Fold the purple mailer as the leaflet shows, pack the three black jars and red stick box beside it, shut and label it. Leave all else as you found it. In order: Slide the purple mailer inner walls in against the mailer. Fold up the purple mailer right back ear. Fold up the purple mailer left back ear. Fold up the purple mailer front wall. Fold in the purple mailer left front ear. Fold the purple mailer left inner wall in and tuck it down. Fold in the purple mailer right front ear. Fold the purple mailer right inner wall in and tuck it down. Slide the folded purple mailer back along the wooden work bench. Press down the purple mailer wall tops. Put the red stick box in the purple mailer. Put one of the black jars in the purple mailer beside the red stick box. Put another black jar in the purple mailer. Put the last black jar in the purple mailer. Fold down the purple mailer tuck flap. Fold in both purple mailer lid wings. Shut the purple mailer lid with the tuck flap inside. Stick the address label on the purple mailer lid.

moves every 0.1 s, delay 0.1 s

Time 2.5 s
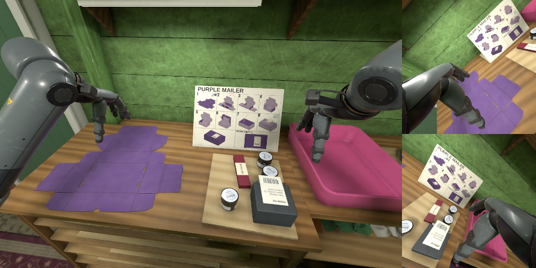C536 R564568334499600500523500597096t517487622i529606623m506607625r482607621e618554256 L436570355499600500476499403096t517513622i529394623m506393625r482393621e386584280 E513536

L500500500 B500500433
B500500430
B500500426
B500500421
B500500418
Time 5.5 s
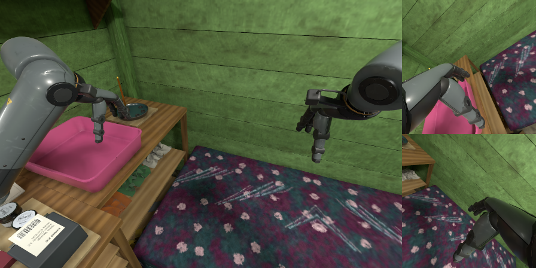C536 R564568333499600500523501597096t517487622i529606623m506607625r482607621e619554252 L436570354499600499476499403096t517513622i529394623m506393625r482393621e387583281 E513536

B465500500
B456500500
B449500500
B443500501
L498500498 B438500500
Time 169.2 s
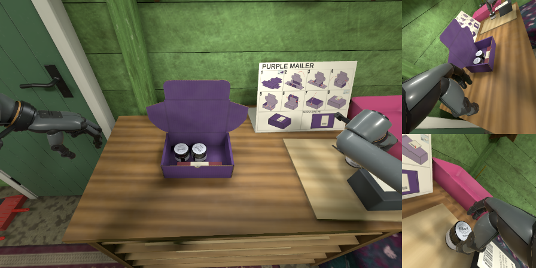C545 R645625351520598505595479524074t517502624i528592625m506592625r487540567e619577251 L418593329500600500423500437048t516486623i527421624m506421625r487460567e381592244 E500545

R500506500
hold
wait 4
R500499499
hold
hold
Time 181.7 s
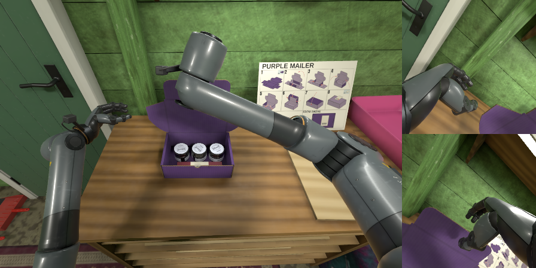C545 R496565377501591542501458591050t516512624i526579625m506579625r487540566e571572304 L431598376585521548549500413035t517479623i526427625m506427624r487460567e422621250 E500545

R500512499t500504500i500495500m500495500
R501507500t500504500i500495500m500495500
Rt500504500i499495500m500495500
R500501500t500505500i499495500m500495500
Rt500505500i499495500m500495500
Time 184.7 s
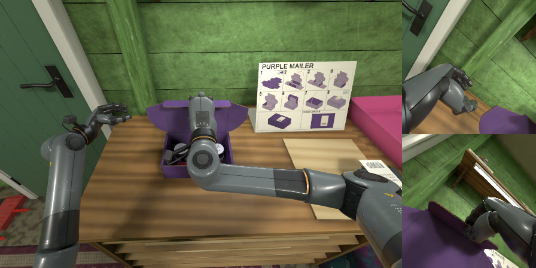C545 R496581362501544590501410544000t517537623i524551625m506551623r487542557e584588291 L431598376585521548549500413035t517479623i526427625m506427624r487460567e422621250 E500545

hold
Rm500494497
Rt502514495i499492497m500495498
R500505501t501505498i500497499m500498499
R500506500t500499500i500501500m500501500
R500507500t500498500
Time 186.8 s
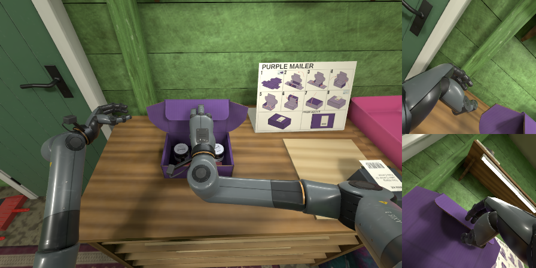C545 R495596361500550587501413550034t516524623i526572624m506576625r487540567e583592288 L431598376585521548549500413035t517479623i526427625m506427624r487460567e422621250 E500545

Rm500492498
Rm500494499
R500501501t500497500i500504500m500499500
R500494499498500500500m500501500
R500485496497500500500m500502500
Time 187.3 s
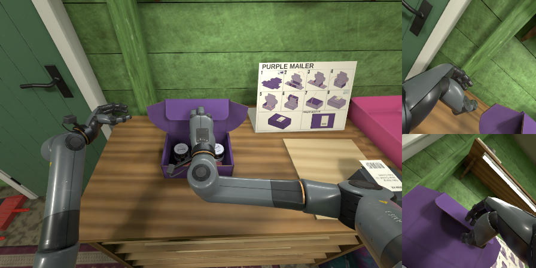C545 R495597361501552586501414552030t516522623i526571624m506568624r487540567e583592288 L431598376585521548549500413035t517479623i526427625m506427624r487460567e422621250 E500545

R500480495497500500500m500503500
R500478496497500500500m500503500
R500475501494501500500m500503500e499491508
R500473506490501500500m500502500
R500470509488500500500m500502501
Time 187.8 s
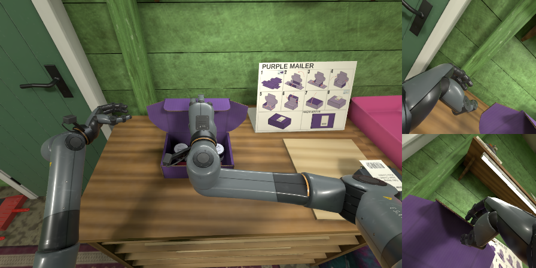C545 R496585360501559581501419559035t516521623i526573624m506572624r487540567e584590290 L431598376585521548549500413035t517479623i526427625m506427624r487460567e422621250 E500545

R502470508488500501500
R510472505488501505500e499489507
R520475501487503509500
R535478496486505515500m500499500
R546483492486507521500
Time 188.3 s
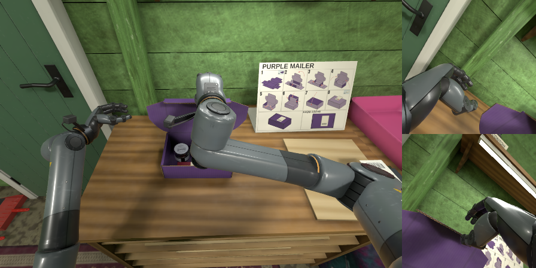C545 R501571362495576565510436576036t516521623i526573624m506573625r487540567e583584294 L431598376585521548549500413035t517479623i526427625m506427624r487460567e423621250 E500545

R550490492487507523500e524513475
R551497495489506523500e527516468
R551507500493505524500e527522458
R550516504496504525500e523526449
R550521506497504526500e517526445
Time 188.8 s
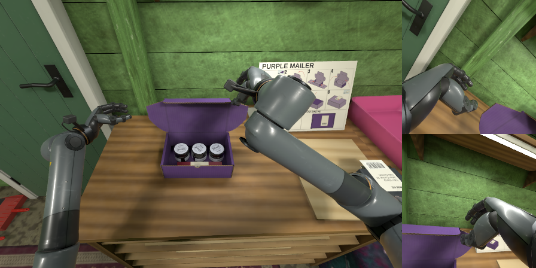C545 R525569359469580551538461584035t516521623i526573624m506573625r487540567e596593278 L431598376585521548549500413035t517479623i526427625m506427624r487460567e422621250 E500545

R549522507497504525500
R548524508498503525500
R544526510499502526500
R534533516502499526500
R523539523506497526500
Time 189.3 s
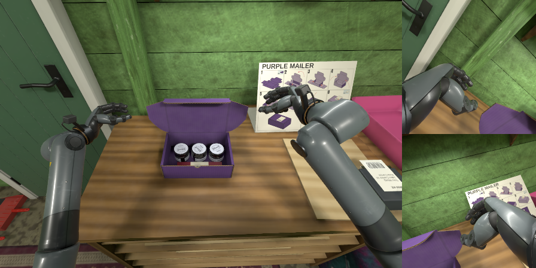C545 R551581364435556550555490583035t516521623i526573624m506573625r487540567e600605251 L431598376585521548549500413035t517479623i526427625m506427624r487460567e422621250 E500545

R513543528508495527500
R508542528509495525500
R505527518506497516500
R501511506
hold
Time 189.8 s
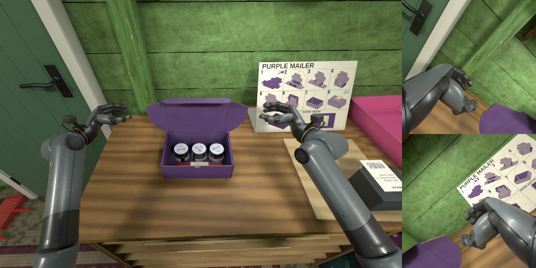C545 R557598375416521550551500586035t516521623i526573624m506573625r487540567e594611243 L431598376585521548549500413035t517479623i526427625m506427624r487460567e422621249 E500545

hold
hold
hold
R499500501
R499499500
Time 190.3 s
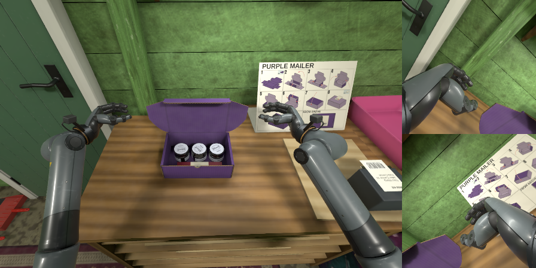C545 R556598375416521550551500586035t516521623i526573624m506573625r487540567e594611243 L431598376585521548549500413035t517479623i526427625m506427624r487460567e422621250 E500545

hold
hold
hold
R490500502 L513500502
R480500503 L524500504e509502501
R477500503 L528500504e505501499
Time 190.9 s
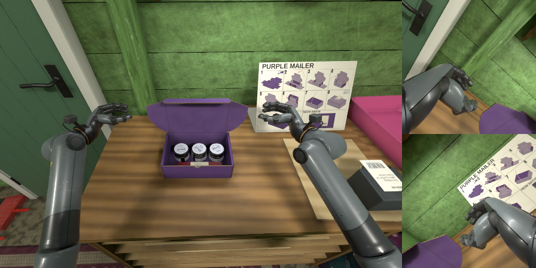C545 R555598375416521550551500586035t516521623i526573624m506573625r487540567e593612244 L433598376585521548549500413035t517479623i526427625m506427624r487460567e423621250 E500545

R478501501 L527500503e505501499
R479500500 L525500501e504502499
R480500499 L524500500e501501498
R480500500 L524501500e498500497
R482501500 L522500500e498500498
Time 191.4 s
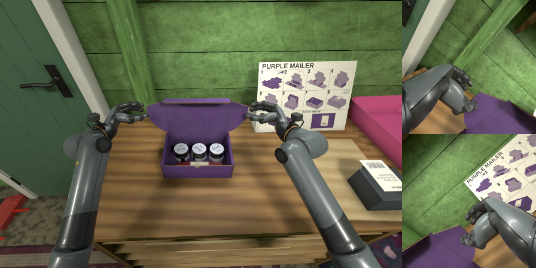C545 R543598376416521550551500586035t516521623i526573624m506573625r487540567e583617247 L447598377585521548549500413035t517479623i526427625m506427624r487460567e426622249 E500545

R488501500 L514500500e499500499
hold
hold
hold
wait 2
R501501499
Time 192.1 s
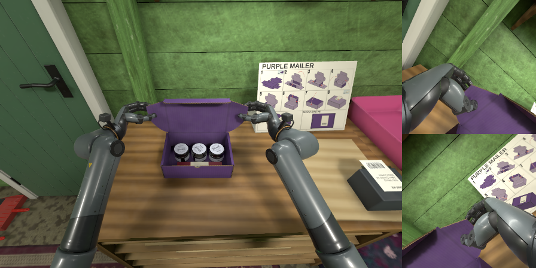C545 R538598376416521550551500586035t516521623i526573624m506572625r487540567e579619248 L453598377585521548549500413035t517479623i526427625m506427624r487460567e425622249 E500545

hold
hold
hold
Le491498499
Le474493498
L499501500e464489498
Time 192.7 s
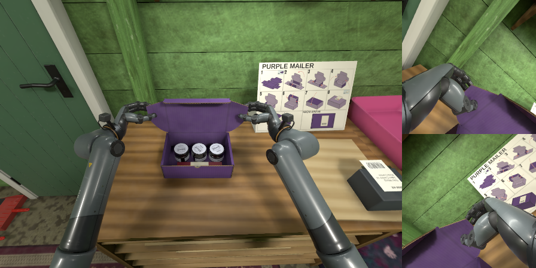C545 R538598376416521550551500586035t516521623i526573624m506572625r487540567e579619247 L453598377585521548549500413035t517479623i526427625m506427624r487460567e424622249 E500545

Le462486498
L499500500e465484499
Le468483501
Le471482502
L499500500e474482502
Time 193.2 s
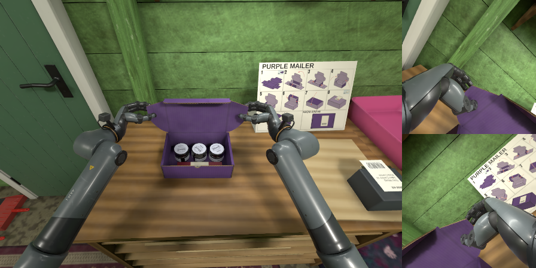C545 R538598376416521550551500586035t516521623i526573624m506572625r487540567e579619247 L453598377585521548549500413035t517479623i526427625m506427624r487460567e405614249 E500545

Le477482503
Le480483503
Le482484504
L500500500501499500500e484485504
Re510496500 Le488488503
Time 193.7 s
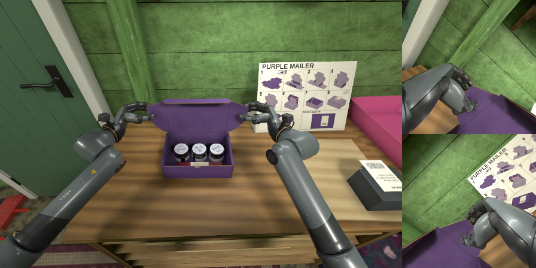C545 R538598376416521550551500586035t516521623i526573624m506572625r487540567e579619247 L453598377585521548549499413035t517479623i526427625m506427624r487460567e394605251 E500545

Re522489501 L500500500500500500500
R501500500e529485502
Re528484503
Re526484504
R500500500501500500500e524484504
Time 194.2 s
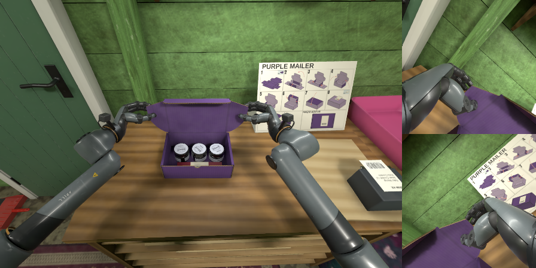C545 R538598376416521550551500586035t516521623i526573624m506573625r487540567e589613248 L453598377585521549550500413035t517479623i526427625m506427624r487460567e390602252 E500545

Rt501504500i500497500m500495500e518486503 Lt500496500i500504500m500504500
R500501499i500496500 L500500499t500495500i500505500
R500500498t500504500i500496500m500495500 Lm500504500
R500500498500501500500t500503500i500496500m500495500 L500500498500499500500t500496500i500505500m500505500
Rt500503500i500496500m500495500 Lt500497500i500505500
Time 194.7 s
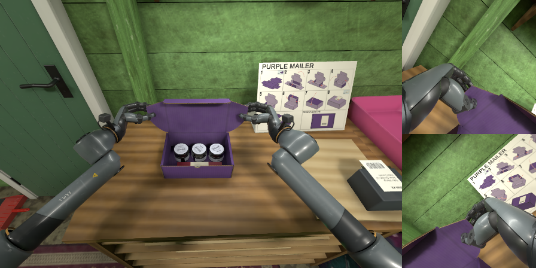C545 R538598376416520550551500586028t517524623i526570624m506568625r487540567e597608249 L453598377585521549550500413027t517475623i525432625m506431624r487460567e390602251 E500545

R499500499500501500500t500503500i500496500m500494499 L500500499500499500500t500497500i500505500m500505500
Rt500503500i500496500m500494499 L501500499500499500500t500497500i500505500m500505500
R500501499500501500500t500503500i500496500m500495500 L501501499500499500500t500496500i500505500m500505500
Rt500504500i500496500m500496500 Lt500496500i500505500m500505500
R500500498500501500500t500504500i500496500m500496500 L500500498500499500500t500496500i500505500m500505500
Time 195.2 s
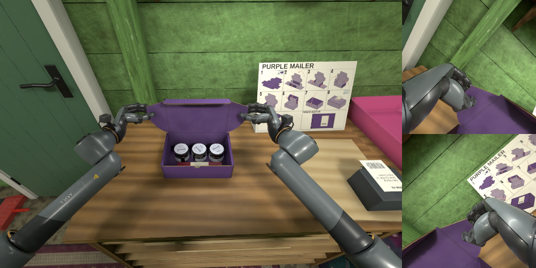C545 R538598375417521551552500585017t517528623i525564624m506560624r487540567e595610248 L453598377584521550551500414016t517471623i525438625m506437624r487460567e391603251 E500545

R499500497500503500500t500504500i500496500m500495500 L501500497500497500500t500496500i499505500m500505500
R497500493500508500500t500504500i500496500m500498500 L503500494500492500500t500496500i499506500m500505500
R495500490500512500500t500504500i500496500m500501500 L504501490500488500500t500496500i500505500m500505500
R495500489500513500500t500504500i500496500 L505500488500487500500t500498499i500502499m500501499
R494500488500514500500t500504500i500495500 L506501488500486500500t501491497i500504498m500503498r500500498
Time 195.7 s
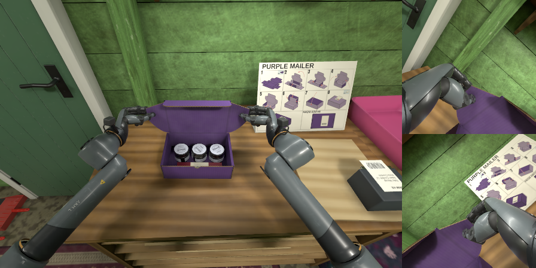C545 R538598373423521560561500579006t517534623i524558625m506557625r487540567e586616244 L453598374578521559560500420004t517466624i524445626m506445625r487460567e399610246 E500545

R492500487500515500500t500501500i500499500m500498499e454517484 L509501488500485500500t502485494i499507496m500506496r500500497
R490500487500514501500t501506498i500496498m500494498r500500499e461512486 L511500487500486500500t502484495i499508497m500508496
R487499487501513501500t502512495i499493496m500491496r500500497e469508489 L513499486500487500500i499508497m500509496r500500497
R485499487501511500500t502514495i499491497m500490496e477504492 L515499487501488500500t502487496m500509496r500500497
R484499489501510500500r500500497e485502495 L516499489501490499500r500500497
